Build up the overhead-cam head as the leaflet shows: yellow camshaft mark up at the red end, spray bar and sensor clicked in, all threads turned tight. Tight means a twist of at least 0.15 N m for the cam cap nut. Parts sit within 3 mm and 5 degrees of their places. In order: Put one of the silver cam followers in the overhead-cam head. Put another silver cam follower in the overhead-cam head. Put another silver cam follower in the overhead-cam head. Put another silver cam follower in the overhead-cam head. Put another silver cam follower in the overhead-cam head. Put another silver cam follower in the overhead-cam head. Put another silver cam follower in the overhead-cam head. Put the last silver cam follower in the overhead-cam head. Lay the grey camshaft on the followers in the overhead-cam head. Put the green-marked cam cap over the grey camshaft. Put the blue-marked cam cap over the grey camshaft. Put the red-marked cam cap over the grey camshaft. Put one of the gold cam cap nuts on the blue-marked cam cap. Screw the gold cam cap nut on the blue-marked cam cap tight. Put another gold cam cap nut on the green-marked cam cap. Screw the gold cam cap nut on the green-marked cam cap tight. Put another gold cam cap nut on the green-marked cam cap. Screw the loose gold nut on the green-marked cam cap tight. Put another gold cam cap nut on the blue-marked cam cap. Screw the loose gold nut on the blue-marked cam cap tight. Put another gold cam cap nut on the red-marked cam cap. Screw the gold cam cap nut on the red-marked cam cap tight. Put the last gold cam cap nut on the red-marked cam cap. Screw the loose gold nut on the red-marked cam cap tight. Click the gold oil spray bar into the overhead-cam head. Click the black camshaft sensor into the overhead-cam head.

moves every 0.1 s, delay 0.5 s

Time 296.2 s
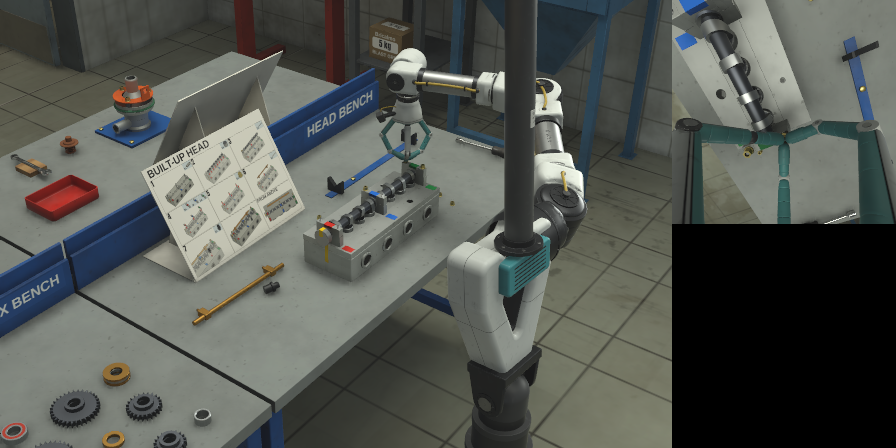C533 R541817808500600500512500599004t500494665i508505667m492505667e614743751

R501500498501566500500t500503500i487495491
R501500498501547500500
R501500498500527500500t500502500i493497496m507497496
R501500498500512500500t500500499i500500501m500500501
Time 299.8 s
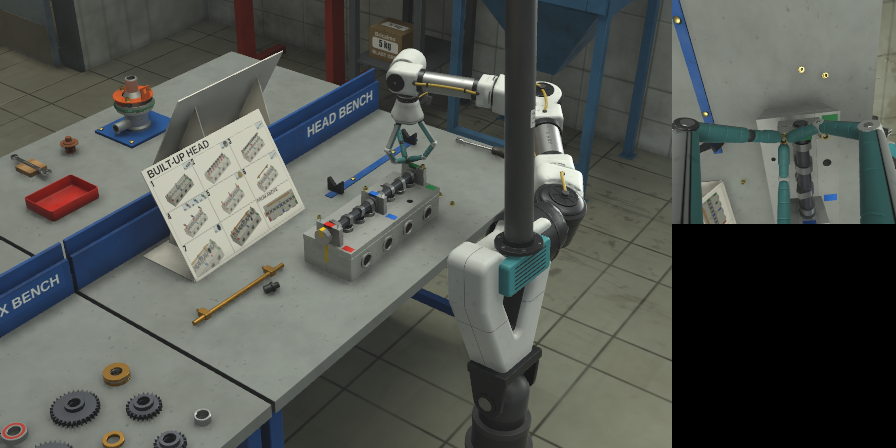C533 R541817808500600500531500405008t500490668i508505668m491505668e614745751

R500499499500504500500t500507497i491494494m509495495
R500499499500522500500t500507497i487492491m513493492
R500499499500542500500m514493491e497498500
R500499498500558500500t500508496i486492490m514492491
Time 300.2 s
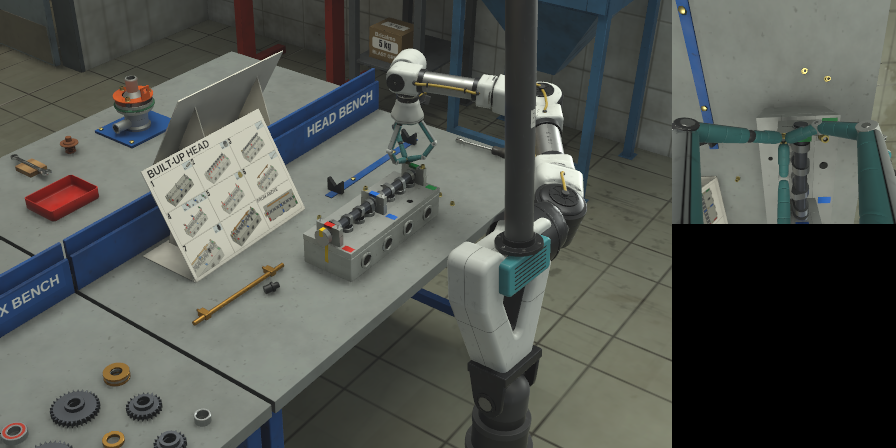C533 R541817808500600500535500406006t500491666i507504667m492505667e614746751

R500499499500565500500i485491489m515492490
R500499499500568500500t500509496i484491489m516492490e497498500
R500499499500569500500t500509495i483490488m517491489
R500499499500569500500
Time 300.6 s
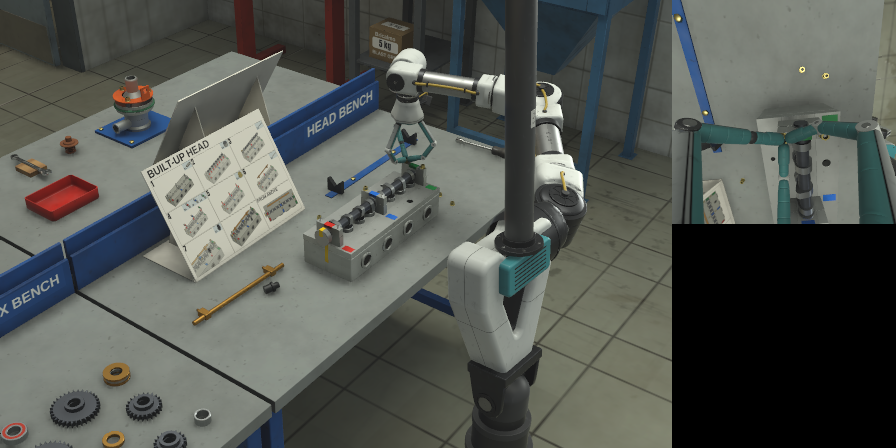C533 R541817808500600500524500403004t500493665i507505667m492505667e614746751

R500499499500569500500t500510495i482490487m518490488e497497500
R500499499500569500500i481489486m519490487
R501499499500569500500t500511494i480489485m520490486
R501499499500569500500e497497500
